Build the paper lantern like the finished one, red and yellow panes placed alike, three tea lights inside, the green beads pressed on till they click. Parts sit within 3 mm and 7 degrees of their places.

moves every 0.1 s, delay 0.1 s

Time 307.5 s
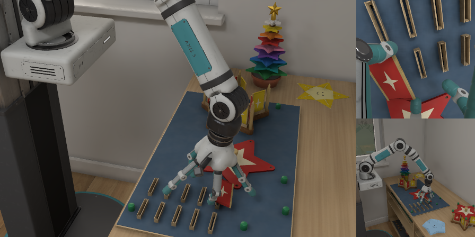C533 R519681458486599505493494600085t500449647i610464631m529540647r470542647l393465634e472542495

R508491531493516497500
R509494532494516496500
R509496533495516496500
R509498533495517495500
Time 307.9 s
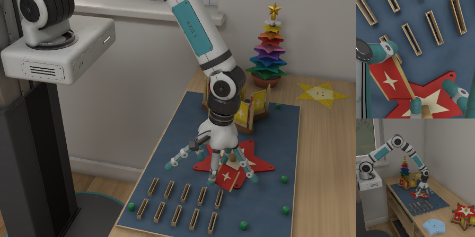C533 R523678471492600498516503599085t500449647i610464631m529540647r470542647l393465634e472536504

R509498532495517495500
R509499532495516495500
R509499532495516495500
R508500532496517494500
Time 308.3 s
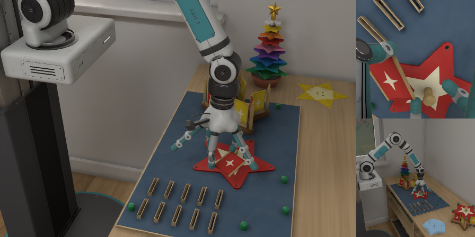C533 R528678485498600491540509591085t500449647i610464631m529540647r470542647l393465634e473533513

R509500532496517494500
R509500532496517494500
R508501532496516493500
R508503531497516493500
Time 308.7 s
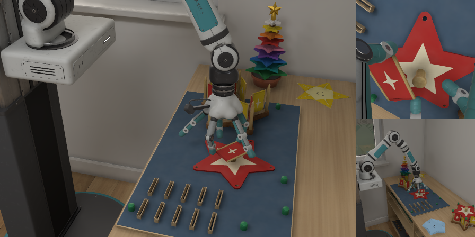C533 R532678498503599484562510578085t500449647i610464631m529540647r470542647l393465634e475531522

R506504525498513494500
R504505517499510496500
R501503508
R500501502500502499500
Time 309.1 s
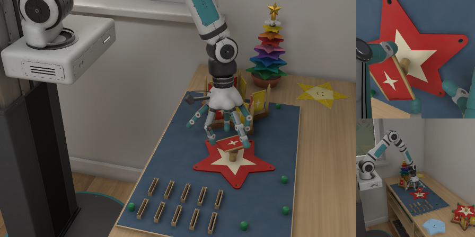C533 R535680508507598480575508565085t500449647i610464631m529540647r470542647l393465634e477533528

hold
hold
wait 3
R499499498
hold
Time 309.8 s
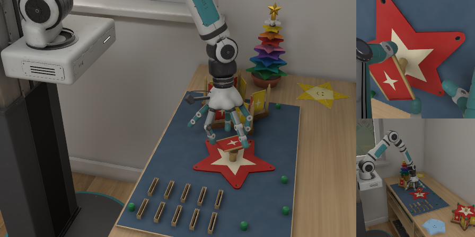C533 R535680508508598480576507565085t500449647i610464631m529540647r470542647l393465634e477533527

hold
hold
R498504500499500500500
R498509500
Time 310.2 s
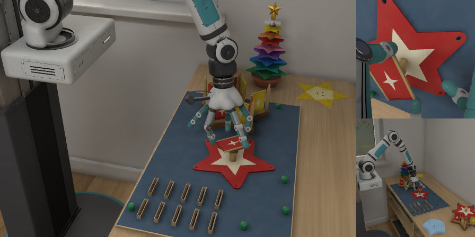C533 R535681508508598480576507565085t500449647i610464631m529540647r470542647l393465634e477533528

R499511500
R499510499
R499508499
R499505499
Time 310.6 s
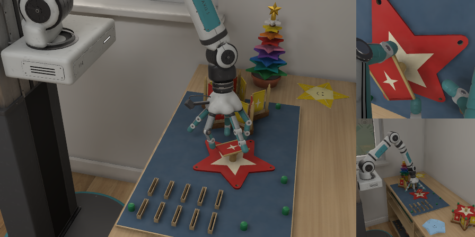C533 R535685508508598479576508565085t500449647i610464631m529540647r470542647l393465634e480536527

R499502499
R499500499r501498500l497499497
R499500500t500501500r500499500l499500499
Rt500499500r500501500l499500500
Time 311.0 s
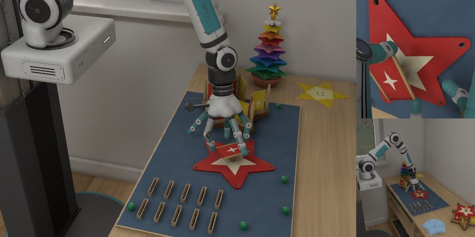C533 R535687508508598479576508565086t500449647i610464631m529540647r470543647l393465634e480537527

Rm501501500
Rt500499500r499501500
Rt500498500m501502500r499501500l499500500
Rt500496500m502503500r498503500
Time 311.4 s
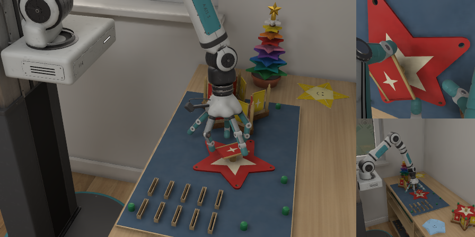C533 R535687508508598479576508565088t500448647i610464631m529540646r469544647l393466634e480537527

R499499499t500494500i501500499m504506500r497504500l498499499
Rt500496500r497503500l497499497
Ri502500498l496498496
Rl496498496
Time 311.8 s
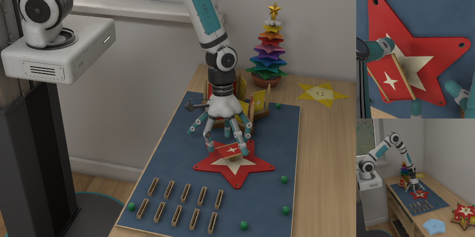C533 R535687508508598479576508565098t500443647i611464631m533545647r467547647l391465633e480537527

Rr500500499
hold
Rl499500499
hold
R499497499
R499489499500501499500
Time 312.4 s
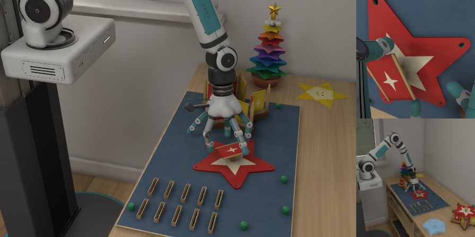C533 R535687508508598479576508565098t500443647i612464629m533546646r466547646l388464629e480537527

R499481500501503498500t500502499m499498500r501498500
R498484500502508496500t500505499m497496500r503496500
R498491498504513494500t500508499m495493500r505493500
R498494498505516493500t500510500m494491500r506491500
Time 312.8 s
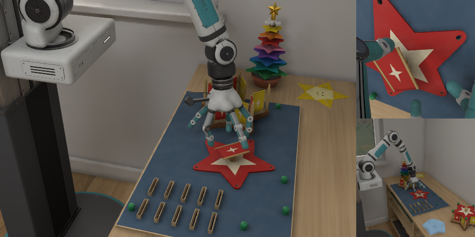C533 R535681508510598480581503558093t500446646i612464629m532544646r468545646l387464629e476532527

R498494498506517492500t500511500m493490500r507490500
R497495497506517492500t500511500m493490500r507490500
R496495496507517493500t500511500m493490500r507491500
R496495496507517493500t500511500m493491500r507491500
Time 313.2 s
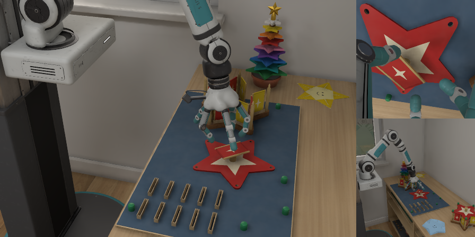C533 R534679507517597485593489536067t500458646i612464629m524533647r475534646l387464629e473529525

R496496496507518493500t500511500m493490500r507491500
R496496496507517493500t500511500m493490500r507491500
R496496496507516493500t500511500m493490500r507490500
R496497495507515495500t500501499m499499499r501499499
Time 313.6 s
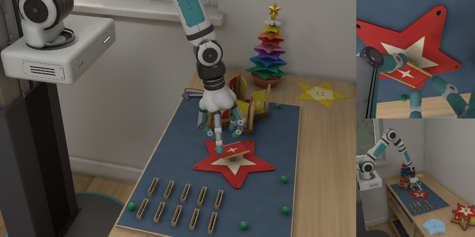C533 R533677506524597490597477509041t500472646i612464629m517523647r483524647l387464629e470527522

R497497496506513496500t500504498i497501503m497496498r502496498l504501504
R497498497506511496500t500502500i500499500m498498500r501498500l499500500
R497498497505509496500t500503501
R498498497504508497500t500502501
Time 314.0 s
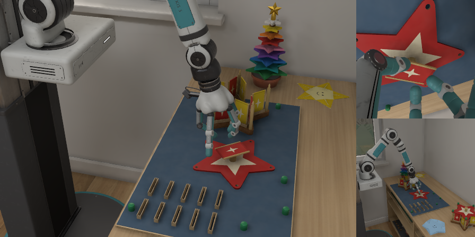C533 R533677504528596494595471489031t500476646i611464630m514519646r486520646l388464630e469526520

R497498498504508497500t500500501i501500499m499499500
R497499498505508497500t500504498i497501503m497496498r502497498l501500501
R497499497505508497500t500499500i501500500m500499500r501500500l499499499
R497499497505508497500t500503499i499501501m498497499r502498499l500500499
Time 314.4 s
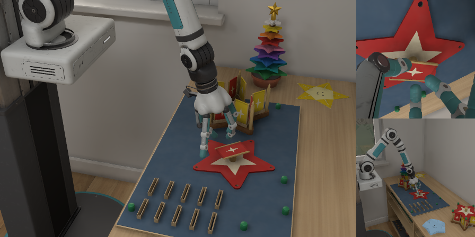C533 R532676504531595497592469476026t500479646i612463630m512516646r487518646l389464631e468526519

R497498498505508497500t500503499i497501503m499498499r502498499l502501502
R497498498505509497500i495502504l504501504
R497498497506511496500t500499501i503499497m501502501r500500501l498499498
R496499495509514495500t500499501m500501501r499500501l498499498
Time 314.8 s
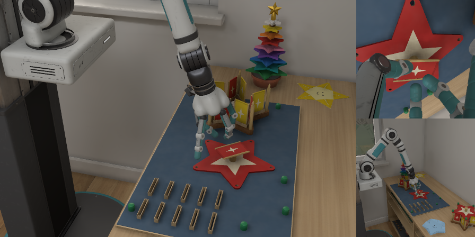C533 R531676503535594499586468461021t500481645i607465634m511514645r489516645l391465632e467525517

R495499495510516495500t500501500i499500500m499499500r500499500l501500500
R496498495511516496500t500499501i503499498m501501501r500500501l498499498
R496498495511516496500
R495499495511516496500m502502501
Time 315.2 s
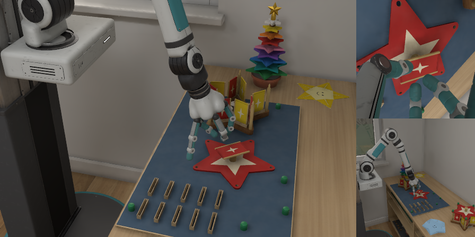C533 R530675501541591504573470438023t500480646i610464631m511515646r488516646l389464631e465525514

R495499495511516496500l499500499
R496498495512516496500
R496499496512516497500
R495499495512515497500
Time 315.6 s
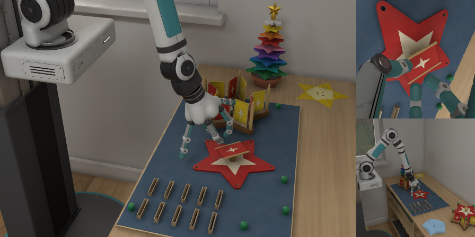C533 R529675499548587509554479418025t500479647i613463629m512517647r488517647l388463629e464526510

R495499495513515497500
R495499495513515497500
R496499495513514498500
R496499495513514498500
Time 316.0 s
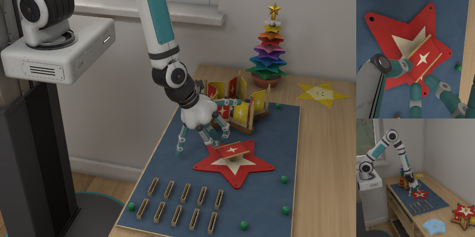C533 R527675497554583513533494406025t500479647i613463629m512517647r488517647l388463629e463527506

R496499495513514498500
R495500496514514498500
R495500496514514498500
R496499495514514498500
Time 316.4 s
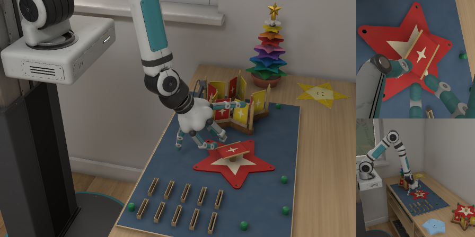C533 R526675496559579518513513402025t500479647i613463629m512517647r488517647l388463629e463529501

R496499495514513499500
R495499496515513499500
R495500496515513499500
R496500495515513499500
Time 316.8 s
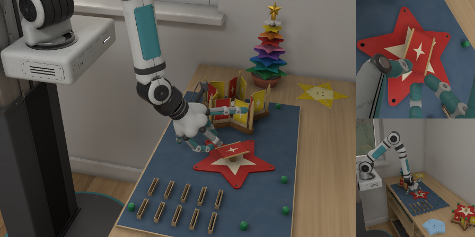C533 R525675494564573522493534406025t500479647i613463629m512517647r488517647l388463629e462531496

R496500495515512500500
R496500496516512500500
R496501496516512499500
R497503497516511500500
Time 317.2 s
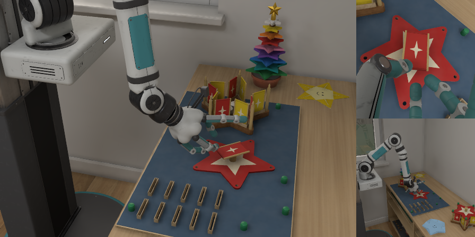C533 R524675492569567526477555420025t500479647i613463629m512517647r488517647l388463629e461534491

R497504497516511500500
R498505498516511500500
R498505499516511501500
R498505499517510501500
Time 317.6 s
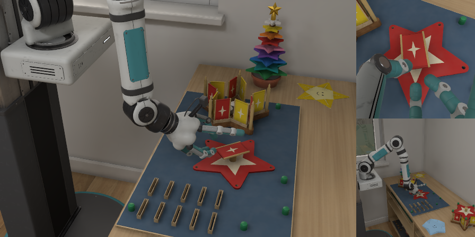C533 R523677491573561530465572440025t500479647i613463629m512517647r488517647l388463629e462539486

R498505499517510500500
R498505500517510501500
R499504500516509501500
R499504499515508501500
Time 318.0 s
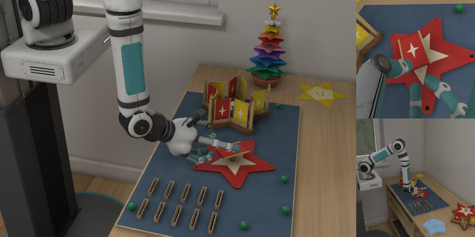C533 R523679491577554533456583466025t500479647i613463629m512517647r488517647l388463629e463545481

R499512500511506501500
R499520501
R499518501
hold
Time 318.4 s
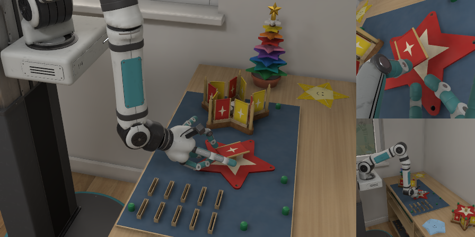C533 R523685491579551535453586480025t500479647i613463629m512517647r488517647l388463629e465553477

R499500500
hold
hold
hold
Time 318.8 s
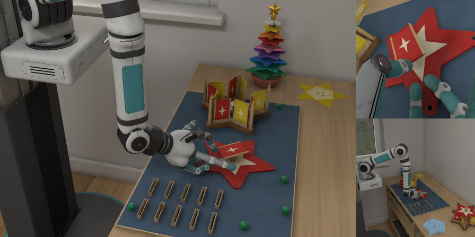C533 R523686491579551535453586480025t500479647i613463629m512517647r488517647l388463629e465553477

hold
R500499501
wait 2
R504501503
R508502505500501500500
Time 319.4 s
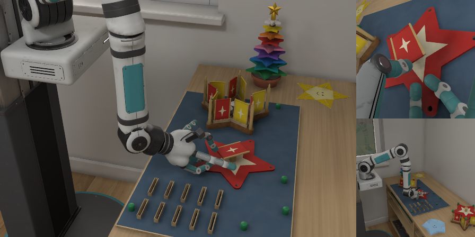C533 R523686491579551535454586480025t500479647i613463629m512517647r488517647l388463629e466553478

R511502506
R512500506
R512499506
R510499505
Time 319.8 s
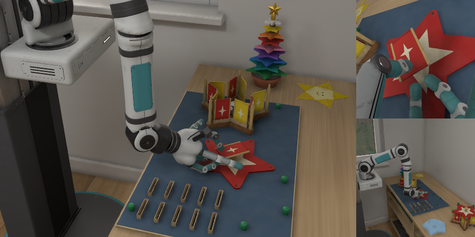C533 R529687494579551534453586480025t500479647i613463629m512517647r488517647l388463629e470554481

R507499504
R504499502
R502499501
hold
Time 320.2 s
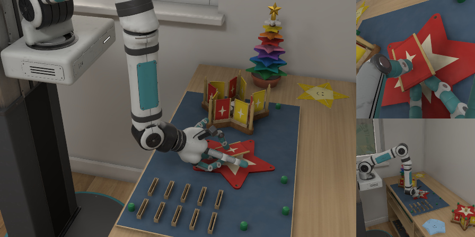C533 R531687495579551534453586480025t500479647i613463629m512517647r488517647l388463629e471554483

hold
Rt500502500m498498500r501498500
Rt500505500m496495500r503495500
Rt500505500
Rt500505500m496495500r504495500
Rt500505500m496495499r504495499
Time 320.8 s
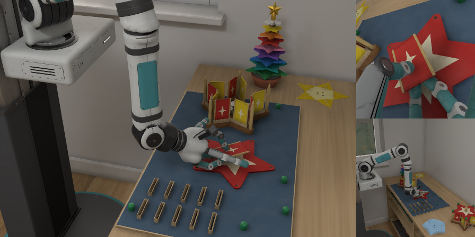C533 R531687495579551534453586480015t500484647i613463629m509512647r491513647l388463629e471554483

Rt500505500m496495499r504495499
Rt500505500m496495500r504495500
Rt500505500m497495500r503496500
Rt500500499m496495501r505494501
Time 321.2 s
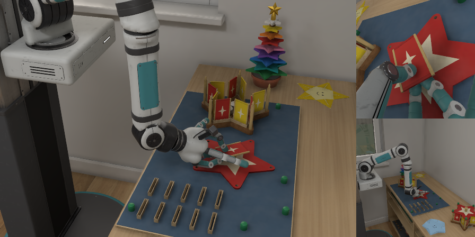C533 R531687495579551534453586480006t500489648i613463629m507509648r493509648l388463629e471554483

Rt500503498i500500501m497497497r503497497l500500501
Rt500504497i496501504m497496496r503496496l504501504
Rt500507497i494502505m496496495r504496495l506502505
Rt500505498i495502504l505502504
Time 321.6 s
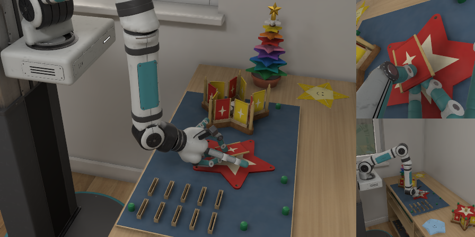C533 R531687495579551534453586480004t500490646i610464632m507507648r493507648l390464632e471554483

Ri497501502l503501502
Ri496501503m496496497
Ri495502504
hold
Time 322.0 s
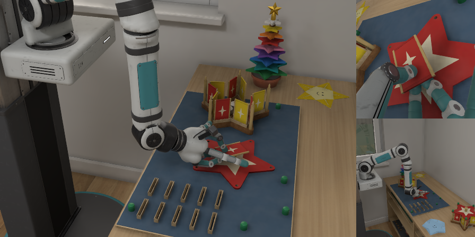C533 R531687495579551534453586480004t500490647i605466636m506508648r494508648l397467638e471554483

R499498500
R499491500500500501500
R499483500499500503500
R500478500496500508500l496499497
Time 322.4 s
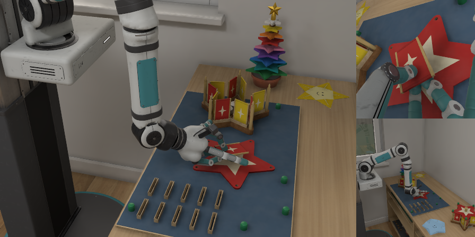C533 R531684495578552534452585480003t500490647i602467638m506507647r494507647l397467638e470550484

R501477501494500513500
R501476501493499516500
R500477501493499517500
R500478501493500517500
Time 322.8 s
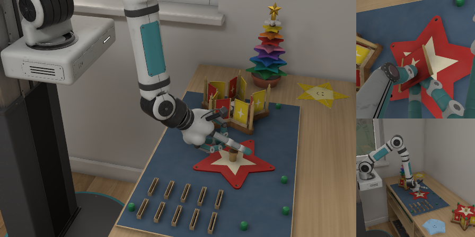C533 R531675495565571528435570472003t500490647i602467638m506507647r494507647l395466636e465533496

R500479501493500517500
R501482501493500516500
R501484500494500514500
R501486500495500513500
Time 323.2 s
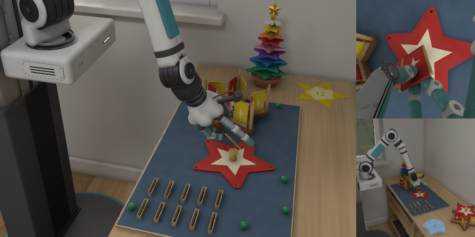C533 R531667495546586520421550466003t500490647i602467638m506507647r494507647l394466636e460524507

R501488500495500512500
R500490500495500511500
R500490501495500512500
R500490501495500513500
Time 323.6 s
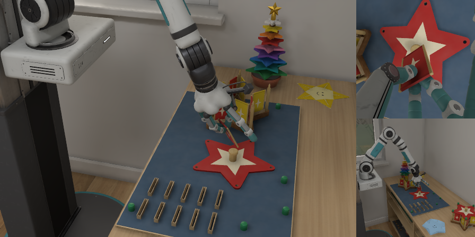C533 R531663495530594514414533462003t500490647i602467638m506507647r494507647l394466636e459521513

R500491500494501513500
R500492500494501514500
R500492500493500516500
R500494499493500514500
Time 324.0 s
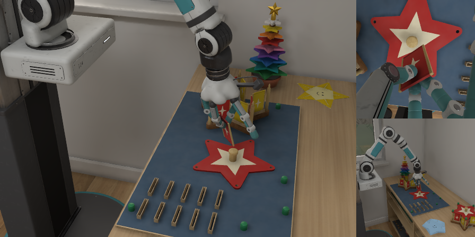C533 R531660495510599505409511461003t500490647i602467638m506507647r494507647l394466636e462522517

R500496499495500511500
R499498499497500506500
R498499499499500502500
hold
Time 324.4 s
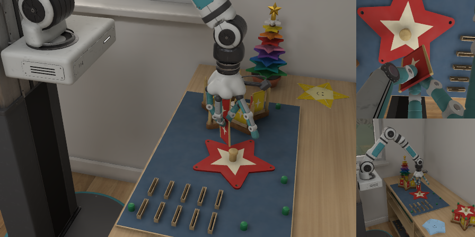C533 R531659495500600500408499460003t500490647i602467638m506507647r494507647l394466636e464523518

hold
hold
hold
R500496501500496500500
R500492501501491500500
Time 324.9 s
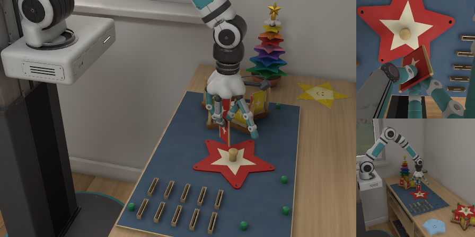C533 R531659495499600500409499459003t500490647i602467638m506507647r494507647l394466636e464523518

R500489503501485500500
R501488504500482500500
R503488507500481500500
R504489509501481500500
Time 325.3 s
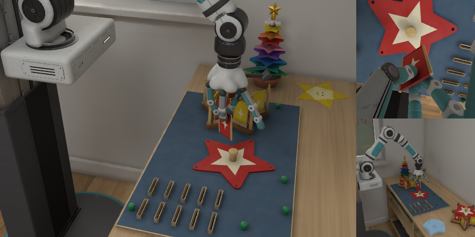C533 R532654497499600500422500437003t500490647i602467638m506507647r494507647l394466636e462521520

R504490510501481500500
R504491510501481499500
R504492511501481499500
R505494511501481500500
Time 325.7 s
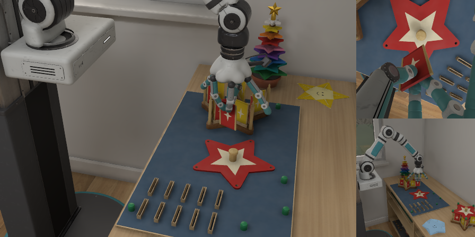C533 R535650502500600501443501418003t500490647i602467638m506507647r494507647l394466636e461520522

R505495512500481500500
R505495512500481499500
R505495512501481499500
R505496512501481499500
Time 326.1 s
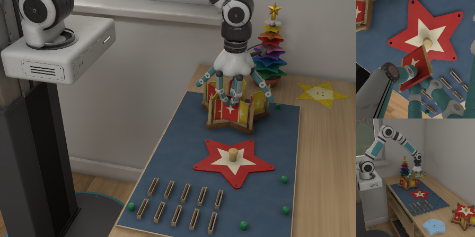C533 R537648507500600502469502405003t500490647i602467638m506507647r494507647l394466636e461520524

R505497512501481499500
R505497512501481499500
R506497512500481499500
R506497512500481499500
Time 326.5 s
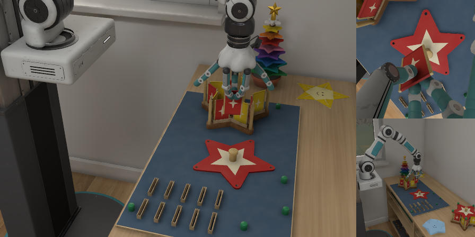C533 R540648512501600502497502400003t500490647i602467638m506507647r494507647l394466636e462520526

R505497513501481499500
R505498512501481499500
R505498512500481499500
R505498512500481499500
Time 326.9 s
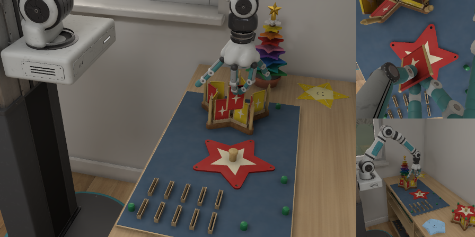C533 R543647518501600503526503403003t500490647i602467638m506507647r494507647l394466636e463521528

R505498512500481499500
R506498512501481499500
R506498512501481499500
R505498512500481499500
